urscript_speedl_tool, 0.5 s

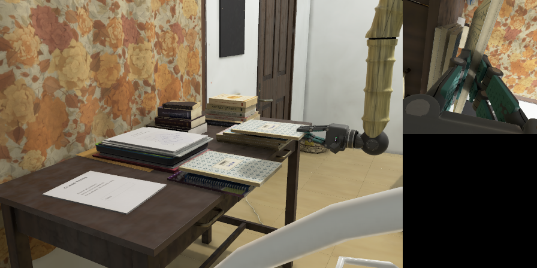R 355 353 1287, -86 -1 50, 1 -100 -1, 10. Base. Camera 426, 0 27 96, 100 1 0

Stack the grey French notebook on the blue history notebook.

speedl(in_tool([-0.102, -0.038, 0.057, -0.01, 0.02, 0.01]), a=5)
rq_move(254)
set_base([0.000, 0.000, 0.000])
